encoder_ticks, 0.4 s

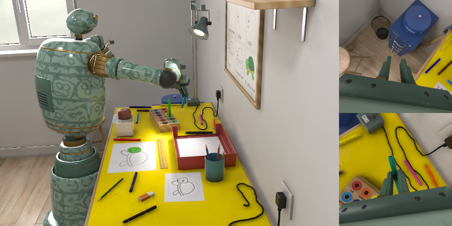R joints 81 62 -76 112 83 -86 50, 560 -310 143, 46 -1 -89, 41 -88 22, 12. L joints 77 71 -57 127 96 -93 70, 511 297 234, 52 -11 -85, -20 -98 0, 23. Torso joints 250. Base. Camera -843 -1735 769, 63 70 -35, 73 -68 -4
2966,2759,1189,3326,2995,1066,2612,12,2925,2857,1395,3493,3140,990,2843,23,250,0,0,2048

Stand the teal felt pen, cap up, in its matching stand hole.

2785,3038,1222,3486,2485,1489,2807,0,2925,2856,1395,3492,3140,988,2843,23,250,0,0,2048
